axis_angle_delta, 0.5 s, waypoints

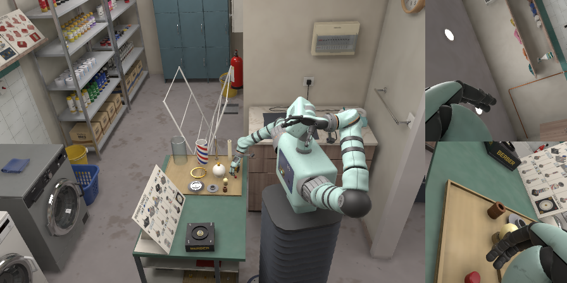R 190 -527 908, 0 0 -100, 82 58 0, 28, tips 13 19 104, 20 59 105, 6 59 105. L 152 255 1711, 81 55 -21, -58 69 -44, 81, tips 13 10 103, 18 -89 104, 3 -90 105. Base. Camera 545 1124 2340, -11 -81 -57, -98 17 -6

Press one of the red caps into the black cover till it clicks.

right position: -0.1 0.1 -1.6; rotation: -0.62 0.21 -0.75 0.7; thumb: 0.0 0.0 0.0; index: 0.0 0.0 0.0; middle: 0.0 0.0 0.0
left position: 0.0 0.0 0.0; thumb: 0.0 0.0 0.0; index: 0.0 0.0 0.0
base: 0.0 0.0 0.0
